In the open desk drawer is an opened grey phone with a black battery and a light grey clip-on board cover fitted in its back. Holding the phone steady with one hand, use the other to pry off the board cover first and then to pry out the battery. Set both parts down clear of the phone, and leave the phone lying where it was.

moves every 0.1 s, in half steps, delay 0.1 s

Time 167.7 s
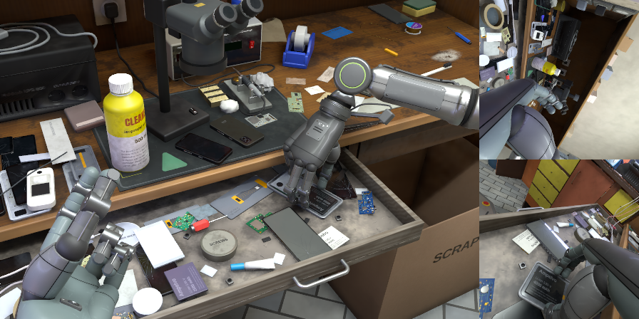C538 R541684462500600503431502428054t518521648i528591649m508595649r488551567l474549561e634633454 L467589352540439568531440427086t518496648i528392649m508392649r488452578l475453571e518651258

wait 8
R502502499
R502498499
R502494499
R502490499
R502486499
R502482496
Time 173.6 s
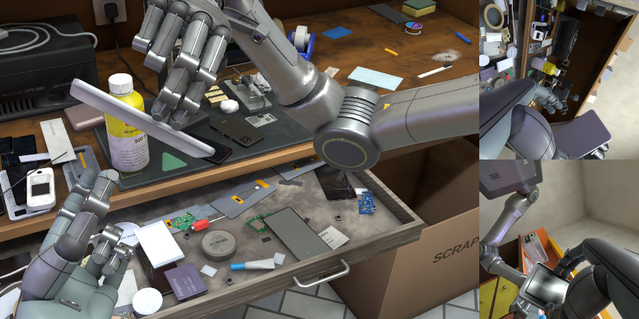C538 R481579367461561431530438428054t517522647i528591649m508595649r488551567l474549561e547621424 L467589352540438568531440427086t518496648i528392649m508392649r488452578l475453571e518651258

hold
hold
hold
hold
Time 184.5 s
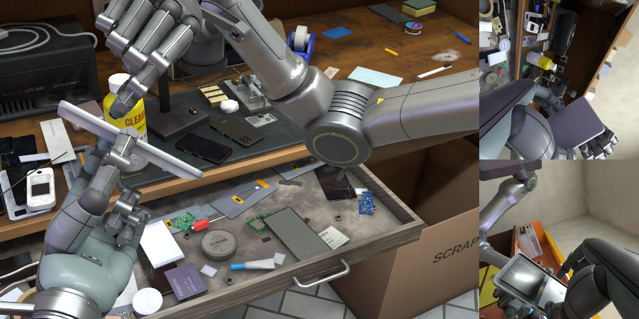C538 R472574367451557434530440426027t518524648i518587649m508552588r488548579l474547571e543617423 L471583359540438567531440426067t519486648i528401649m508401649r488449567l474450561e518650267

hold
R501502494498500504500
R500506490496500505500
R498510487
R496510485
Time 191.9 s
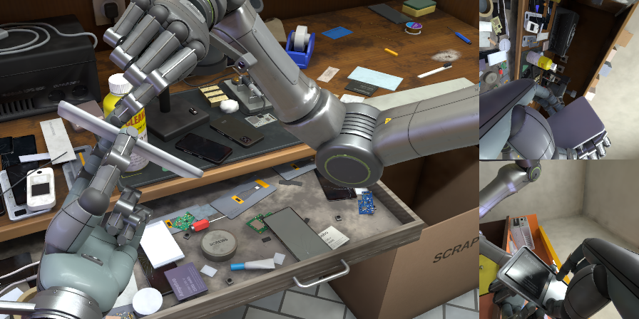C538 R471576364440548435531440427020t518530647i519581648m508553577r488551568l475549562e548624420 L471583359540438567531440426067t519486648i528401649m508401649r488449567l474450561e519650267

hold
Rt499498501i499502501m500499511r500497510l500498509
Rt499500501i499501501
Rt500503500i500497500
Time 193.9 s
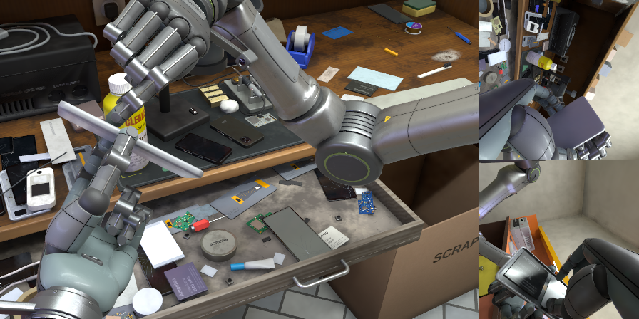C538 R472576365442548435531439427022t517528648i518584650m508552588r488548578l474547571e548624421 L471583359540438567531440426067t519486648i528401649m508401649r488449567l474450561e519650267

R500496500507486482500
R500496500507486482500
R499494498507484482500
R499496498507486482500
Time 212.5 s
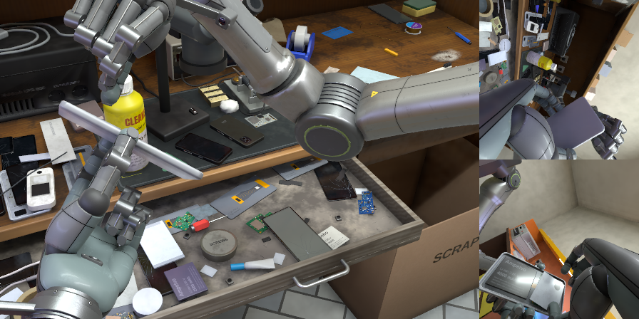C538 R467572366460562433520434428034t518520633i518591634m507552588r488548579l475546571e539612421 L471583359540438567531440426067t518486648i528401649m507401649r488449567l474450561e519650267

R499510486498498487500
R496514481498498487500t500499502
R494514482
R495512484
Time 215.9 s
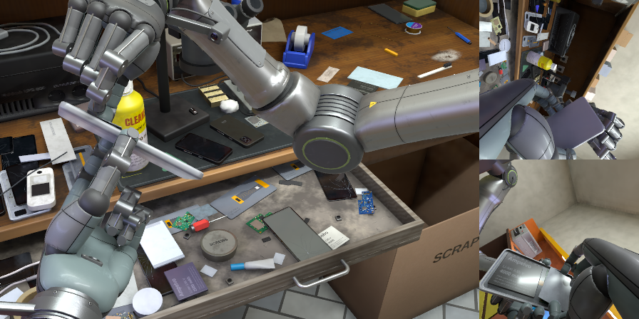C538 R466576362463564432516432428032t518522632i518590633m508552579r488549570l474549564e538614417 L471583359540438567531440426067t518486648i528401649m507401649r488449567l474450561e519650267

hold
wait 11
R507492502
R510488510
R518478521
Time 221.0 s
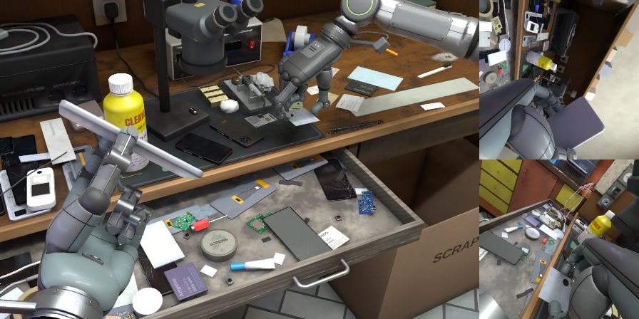C538 R534654487495600495411493455032t518522632i518590633m508552579r488549570l474549564e634610470 L471583360540438567531440426068t519486648i528401649m507401649r488449567l474450561e518650267

R486560535507506492500
R494550515
R495536504
hold
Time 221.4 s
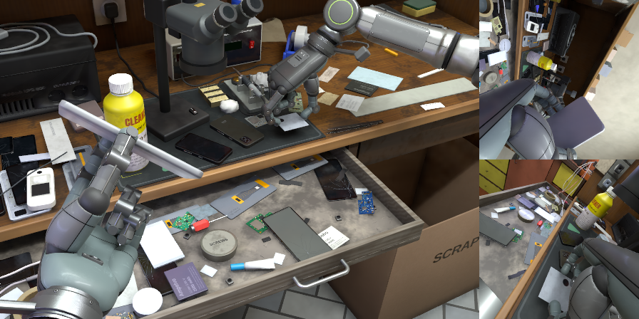C538 R531665496500600499409499459032t518522632i518590633m508552579r488549570l474549564e624616467 L471583360540438567531440426068t519486648i528401649m507401649r488449567l474450561e518650267

R500508497
hold
hold
hold
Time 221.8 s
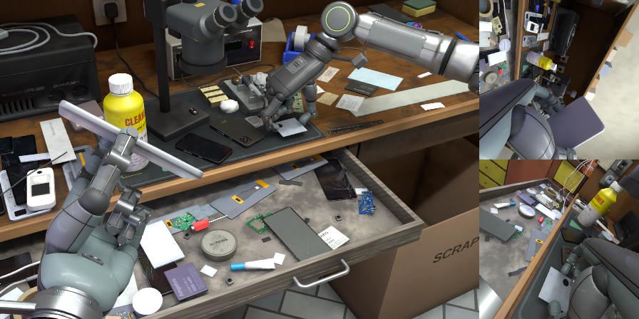C538 R530667496500600499409500459032t518522632i518590633m508552579r488549570l474549564e624616467 L471583360540438567531440426068t519486648i528401649m507401649r488449567l474450561e518650267

hold
hold
R500496497 Lt503456489
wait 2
R500498497
R500502497
R500506497
R500508497
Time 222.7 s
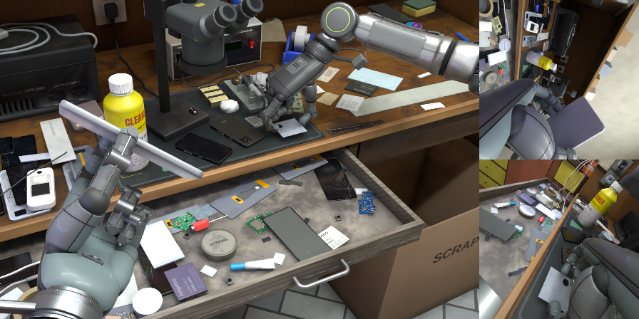C538 R530667496500600499409500459032t518522632i518590633m508552579r488549570l474549564e624617466 L471583360540438567531440426068t518486648i528401649m507401649r488449567l474450561e518650267

R500510497
R500510497
R502510499
R502508499
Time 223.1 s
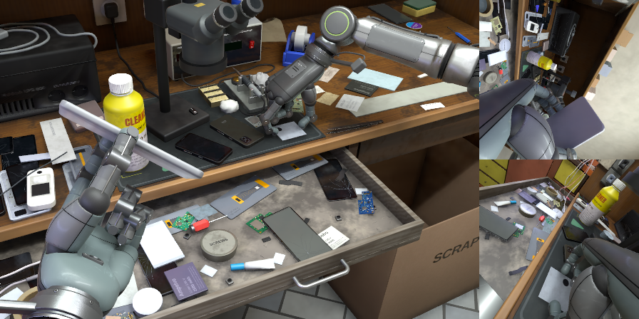C538 R530669495500600499409500459032t518522632i518590633m508552579r488549570l474549564e623618466 L471583360540438567531440426068t518486648i528401649m507401649r488449567l474450561e518650267

R502508499
R500496497
R502496499
hold
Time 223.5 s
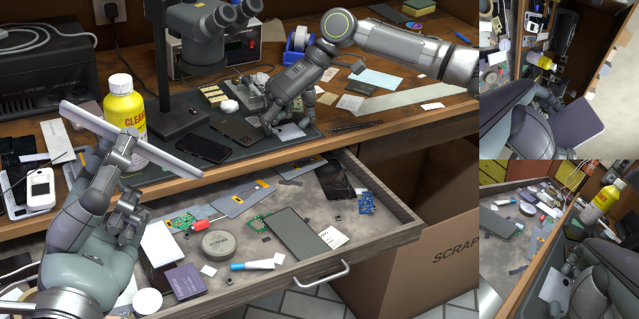C538 R530670496500600500409500459032t518522632i519590633m508552579r488549570l474549564e623618465 L471583359540438567531440426068t518486648i528401649m507401649r488449567l474450561e518650267

hold
Lt502456489m500523494
hold
Rt500502499
R502494496t500501500i500499500
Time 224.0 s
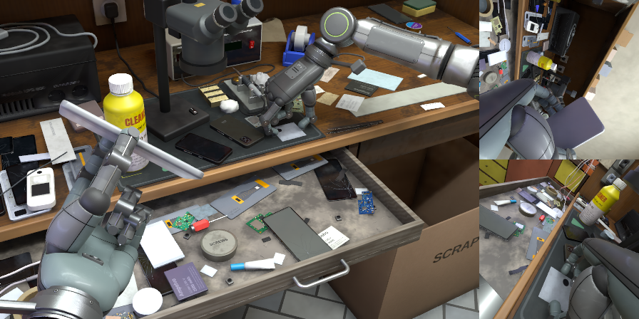C538 R530670496500600499409500459032t518522632i518590633m508552579r488549570l474549564e623618466 L471583360540438567531440426067t517486648i528401649m508401649r488449567l474450561e518650267

R502492496t500500501i500500501
R500490497t500499502i500501502
R502490499t499498503
R502490499t499495506i499504506m500500503r500500502l500500502
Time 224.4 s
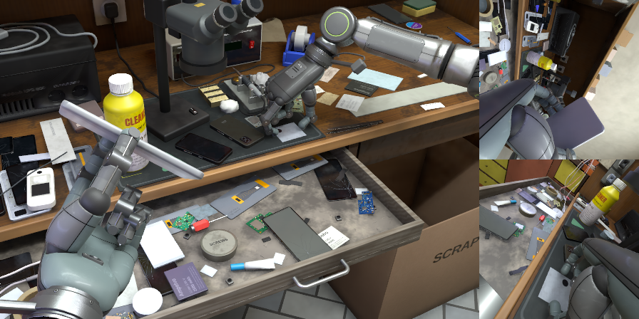C538 R530669495500600500409500459032t518522633i518591634m508552579r488549570l474549564e623618466 L471583360540438567531440426067t517486648i528401649m508401649r488449567l474450561e518650267

R502488499t500496506i500505507m500499506r500498504l501498504
R500480497t500497504m500500506l501498504
R500474497t500499502i500503503m500500504r500499503l501499503
R500458497m500500502r500500502l500500502
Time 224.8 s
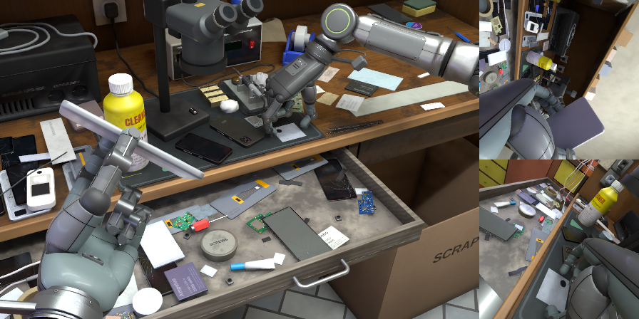C538 R530667496500600500409500459040t518516640i518596642m507552585r489547574l475547568e624616466 L471583360540438567531440426067t517486648i528401649m508401649r488449567l474450561e518650267

R502446496t500499501m500500502r500500502l500500502
R503454498r500500502
Rr500500502 Lt505456489
Rt500499500m500500501l500500501
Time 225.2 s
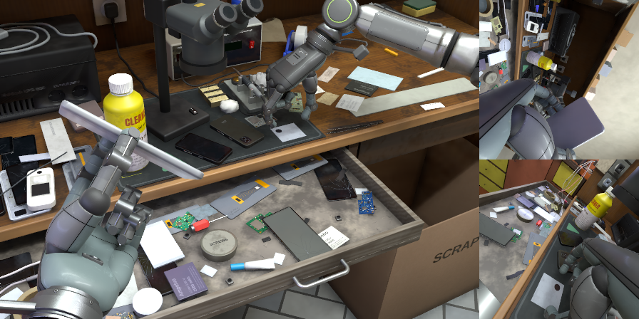C538 R530660496500600500409500459041t518516641i518597643m507552588r489547577l475547570e625613468 L471583360540438567531440426067t517486648i528401649m508401649r488449567l474450561e518650267

R500494497
hold
hold
hold
Rt500497502i499504502
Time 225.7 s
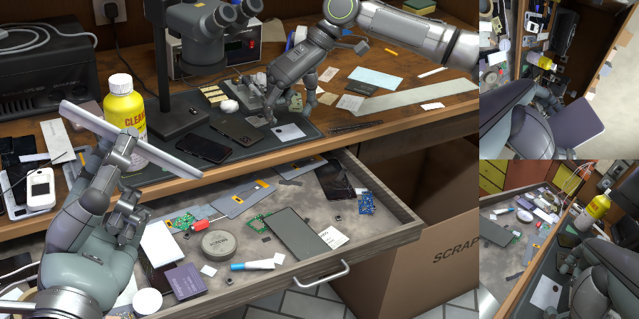C538 R530660495500600500409500459041t518515641i518597643m507552588r489548578l474547571e625613469 L471583360540438567531440426067t518486648i528401649m508401649r488449567l474450561e518650267

Rt501489506i499513506
Rt501481507i500521506
Rt495479503i501517503
Rt501486500i501512499
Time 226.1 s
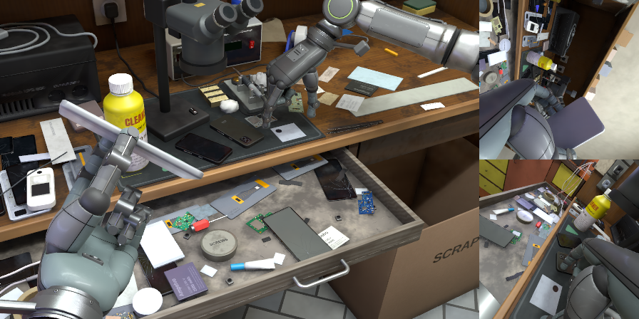C538 R530660495500600500409500459073t517495648i517619649m507552588r489548578l474547571e625613469 L471583360540438567531440426067t518486648i528401649m508401649r488449567l474450561e518650267

Rt501492499
hold
hold
R504472489500498503500t500505501i500498501
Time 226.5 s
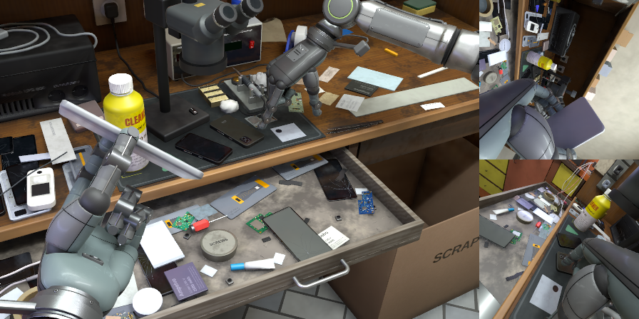C538 R530660495500600500409500459082t518487647i518622648m507552588r489548578l474547571e625613469 L471583360540438567531440426067t518486648i528401649m508401649r488449567l474450561e518650267

R510448477t500508501i500495501
R520432453496492508500t500510501i500492501
R529432426493488510500t500510500i500491500
R537440402489482516500t500510500i500490500
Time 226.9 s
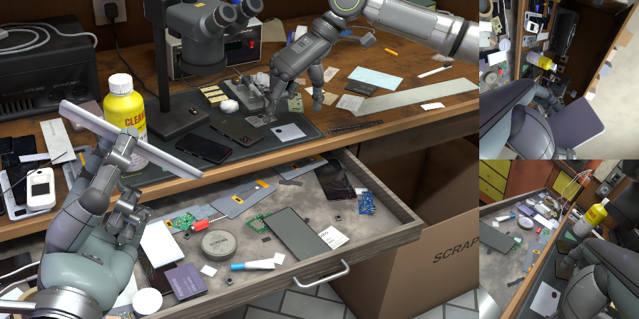C538 R532651490497600498410496456066t518499648i518613650m507552588r489548578l474547571e631608471 L471583360540438567530440426067t518486648i528401649m508401649r488449567l474450561e518650267

R540446387488478517500t499510500i500490500
R544452379487476520500t500510500i500490500
R543456375486474521500t500511500i500490500
R545458374486474521500t500510500i500490500
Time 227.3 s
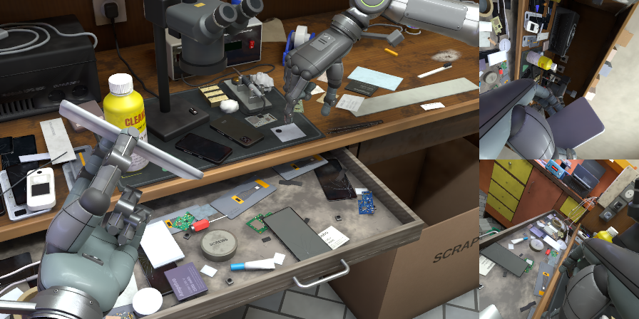C538 R537644474489599493416487447048t518510648i518601650m507552588r489548578l474547571e641603471 L471583360540438567531440426067t518486648i528401649m508401649r488449567l474450561e518650267

R542458373484474522500t500509500i500490500
R535456376486474521500t500509500i500490500
R524452382486474521500t500507500i500495500
R504444389486472521500t500503500i500496500
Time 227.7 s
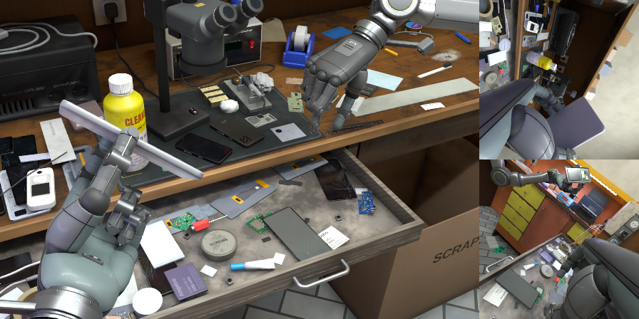C538 R543638454479597484427474437030t518522648i518588650m507552588r489548578l474547571e653596471 L471583360540438567531440426067t518486648i528401649m508401649r488449567l474450561e518650267

R485440396486472521500t500499500i500497500
R462432403487472522500t500505499i500492499m500500499r500500499l501500499
R446428408488472521500t500502500i500499500m499500500r500500501l501500500
R435424411490472523500t500501500m500500501
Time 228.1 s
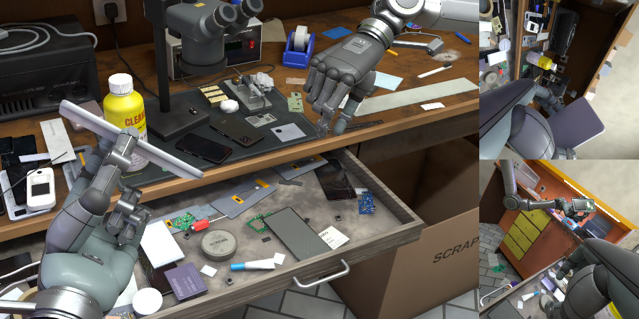C538 R539627436471592473442461428023t518527648i518582649m507552588r489547578l475547571e649599471 L471583360540438567531440426067t518486648i528401649m508401649r488449567l474450561e518650267

R429422413491472522500m500500501
R428422414491472522500
R426420415491472522500
R426420415491472522500
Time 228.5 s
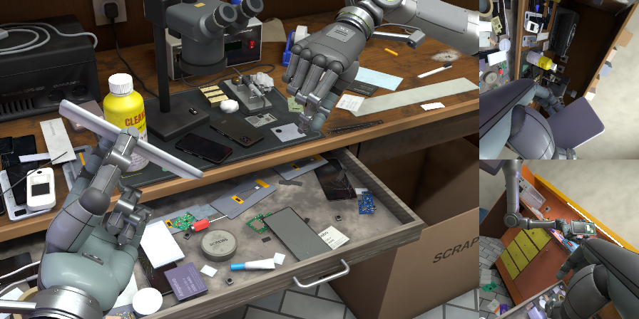C538 R529616424466587465457452423025t518526648i518585650m507552589r489547579l475547571e636608470 L471583360540438567530440426067t518486648i528401649m508401649r488449567l474450561e518650267

R426420415492470523500
R426422415492470523500
R426422415492470523500
R426422415492472523500
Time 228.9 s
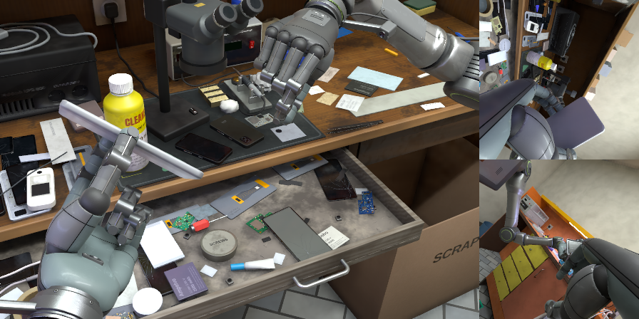C538 R516604411462581455476445420025t518526648i518585650m507552589r489547579l475547571e612618465 L471583360540438567531440426067t518486648i528401649m508401649r488449567l474450561e519650267

R426422415492472523500 Li499522497m498523494
R426422415494470522500
R426420415495470524500
R426420415495470524500
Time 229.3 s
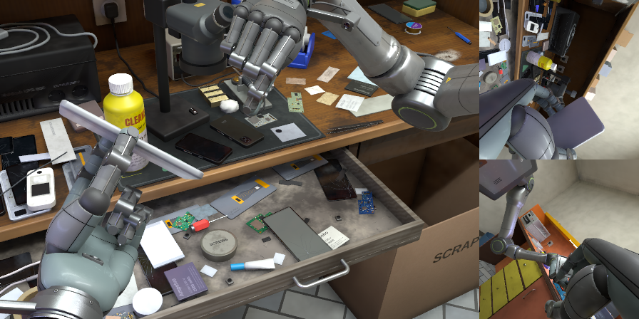C538 R503590396461574445499440420025t518526648i518585650m507552589r489547579l475547571e580622453 L471583360540438567531440426067t518486648i528401649m506401649r488449567l474450561e519650267

R426422415495472524500
R426428415496472521500
R427434412496474521500
R428450411497476520500
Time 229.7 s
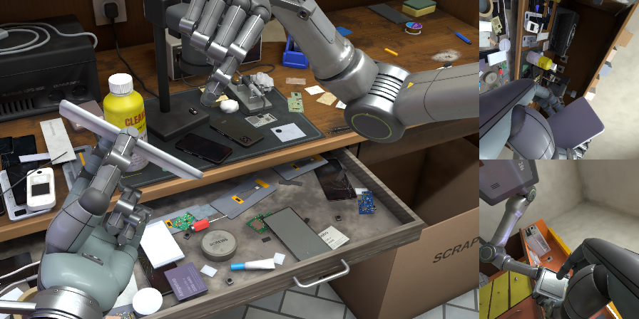C538 R492580384462568438516438423025t518526648i518585650m507552589r489547579l475547571e563619443 L471583360540438567531440426067t518486648i528401649m506401649r488449567l474450561e519650267

R432468413498480517500
R442496419498486511500
R453518430499492508500
R471524452
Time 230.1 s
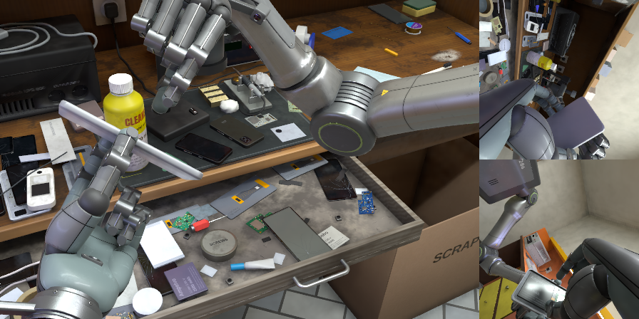C538 R481575370463564432530439426025t518526648i518585650m507552589r489547579l475547571e546615429 L471583359540438567530440426067t518486648i528401649m506401649r488449567l474450561e519650267

hold
R497504490
hold
hold
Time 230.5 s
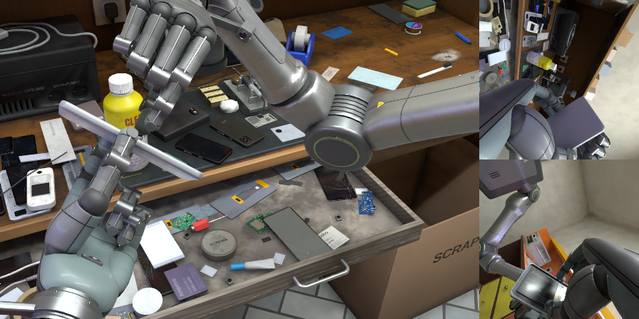C538 R478578366463563432531440427025t518526648i518585650m507552589r489547579l475547571e543617422 L471583359540438567531440426067t518486648i528401649m506401649r488449567l474450561e519650267

hold
R498502494499500498500
R496508491
R494510489
R496510488
R497508490
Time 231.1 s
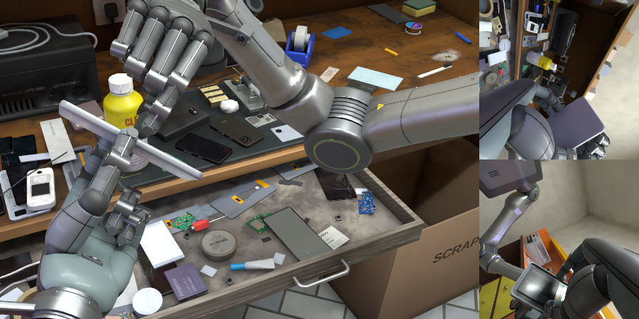C538 R477579365463563431531439427025t518526648i518585650m507552589r489547579l475547571e543618420 L471583359540438567531440426067t518486648i528401649m506401649r488449567l474450561e519650267

R497506490
R497504492
R498502494
R499502496
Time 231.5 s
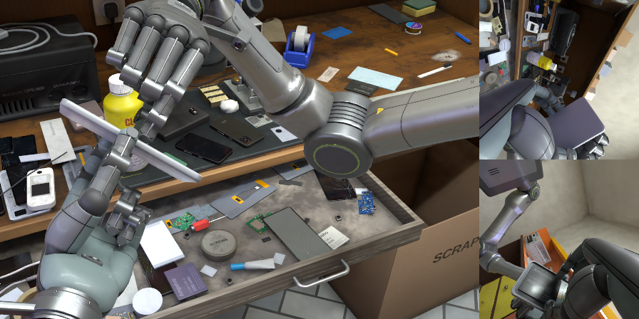C538 R477580363463563432531439427025t518526648i518585650m507552589r489547579l475547571e543619419 L471583359540438567531440426067t518486648i528401649m506401649r488449567l474450561e519650267

Lt502456489m501523495
Ri499501499
hold
hold
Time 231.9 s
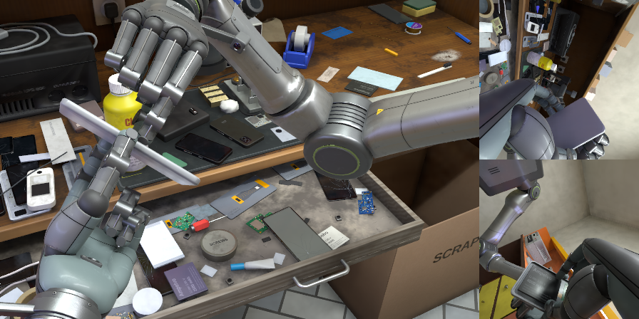C538 R477581363463563432531439427025t518526648i518585649m507552589r489547579l475547571e543619419 L471583359540438567531440426067t518486648i528401649m508401649r488449567l474450561e519650267

hold
R502498496503502500500t499499500
R502498496504502499500
Ri500500501
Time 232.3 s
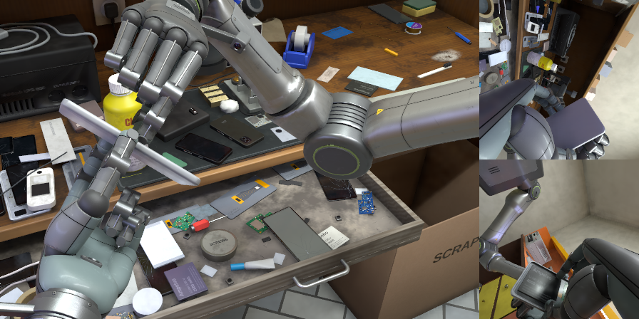C538 R476581363463564433530440426025t518526648i518586649m507552589r489547579l475547571e543619419 L471583359540438567531440426067t517486648i528401649m508401649r488449567l474450561e519650267

hold
Rt500503500i500498500m500500499r500500499
Rt501508499i501493499m500500497r500500497l500500498
Rt500504499i500496499m500500496r500500496l500500497
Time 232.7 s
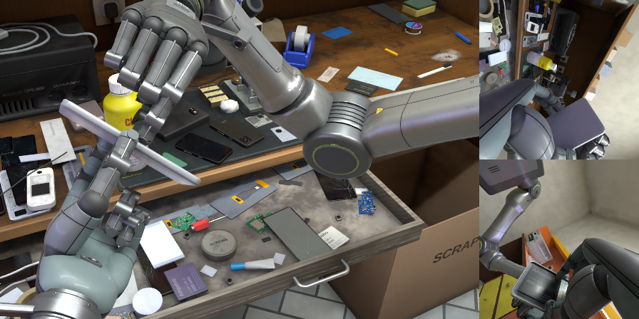C538 R477581363463565433530440426024t518527648i518585649m507552588r489547578l475547571e542619419 L471583359540438567531440426067t517486648i528401649m508401649r488449567l474450561e519650267

Rt500499500i500501500m500500496r500500496l500500497
Rt500502500i499500500m500500498r499501499 Lt505456489
Rt501510499i501492499r499501499
Rt501519496i502483496m500500498r500501498l500501498
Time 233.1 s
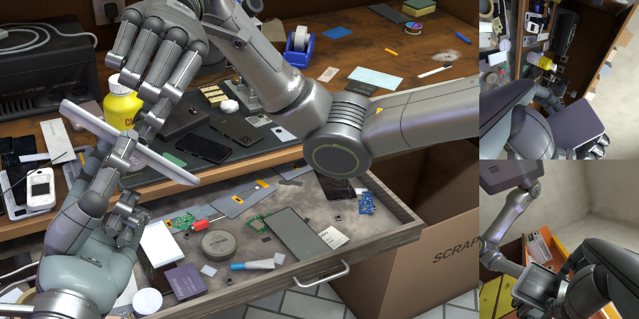C538 R477581363463565433530440426020t518529648i518582649m508552584r488548575l475547568e542619419 L471583359540438567531440426067t518486648i528401649m508401649r488449567l474450561e519650267

Rt502526492i503476493m500500496r500500497l501501497
R502500496t502526492r500501497
Rm500500496r500501497l500501497
Rm500500496r500501497
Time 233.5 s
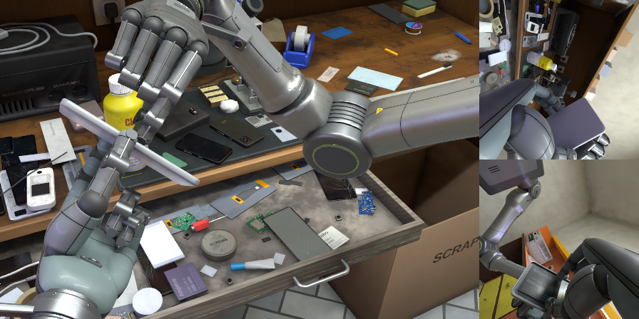C538 R477581363463565433530440426019t518530648i518582649m508552580r488549571l475548565e542619419 L471583359540438567531440426067t518486648i528401649m508401649r488449567l474450561e519650267

Rr500501497l500501497
Rm500501498r500501497
hold
Rm500501499r499502499l500501499
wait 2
R502498499502500499500
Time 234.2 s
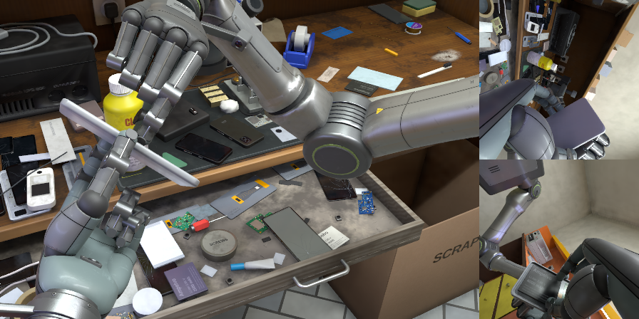C538 R477581363463565433530440426020t518530648i517582649m508553575r488551567l474550561e542619419 L471583359540438567530440426067t518486648i528401649m508401649r488449567l474450561e519650267

R503496500503498498500
R504492502505498496500
R504492502505498494500
R505490504505498494500
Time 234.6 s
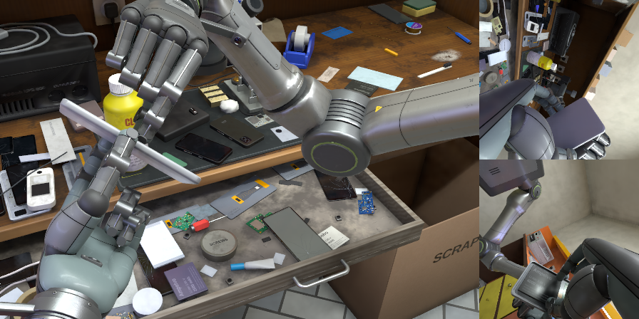C538 R477580363464566434530441425020t518530648i517582649m508553575r488551567l474550561e542618419 L471583359541438567530440426067t518486648i528401649m508401649r488449567l474450561e519650267

R504490505505498494500
R504490505506498495500
R504490505505498496500
R506490505505498496500
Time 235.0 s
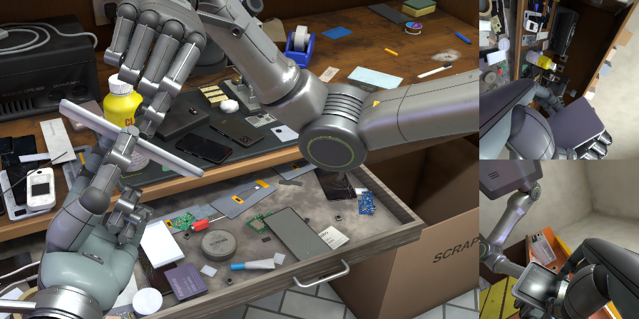C538 R477579364468569435529442424020t518530648i517582649m508553575r488551567l474550561e540616419 L471582360541437567530440426067t518486648i528401649m508401649r488449567l474450561e519650268

R506490505505500496500
hold
R503496500502500499500
hold
